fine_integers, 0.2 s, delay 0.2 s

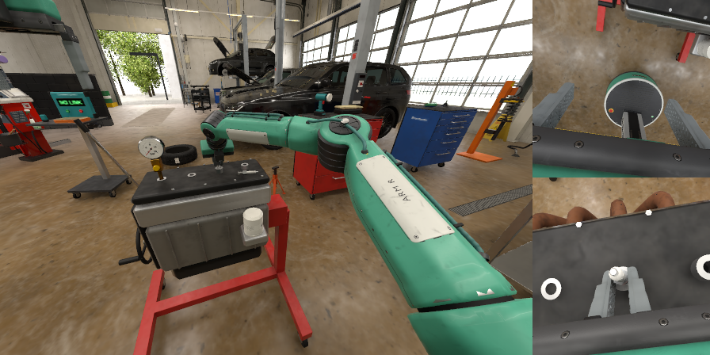R 845 -56 46, 57 2 -82, 2 -100 0, 16. L 616 236 335, 0 0 -100, 0 -100 0, 110. Camera 145 -28 336, 84 -28 -47, -32 -95 0
84503,-5581,4629,-29863,-330,-9379,1555,61566,23562,33538,31408,8,-48,11000

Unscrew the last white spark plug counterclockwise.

84332,-6166,4922,-26618,-9361,-8339,0,61439,23634,33621,31428,-7,-35,11000
